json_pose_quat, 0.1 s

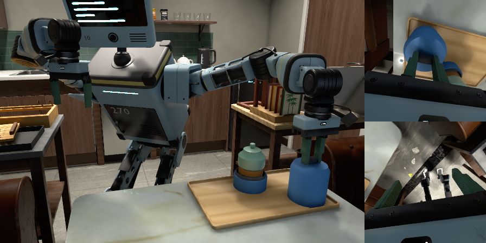R 494 30 253, 0 0 -100, 0 -100 0, 110. L 378 729 125, 1 0 -100, 59 -80 1, 29. Base. Camera 1155 651 429, -90 -35 -27, -36 93 0
{"right": {"position": [0.494, 0.030, 0.253], "rotation": [0.000, -1.000, 0.000, 0.000], "gripper": 0.110}, "left": {"position": [0.378, 0.729, 0.125], "rotation": [0.002, 0.950, 0.313, 0.003], "gripper": 0.029}, "base": [0.000, 0.000, 0.000]}

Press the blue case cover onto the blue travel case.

{"left": {"position": [0.378, 0.729, 0.150], "rotation": [0.001, 0.950, 0.313, 0.003], "gripper": 0.000}}
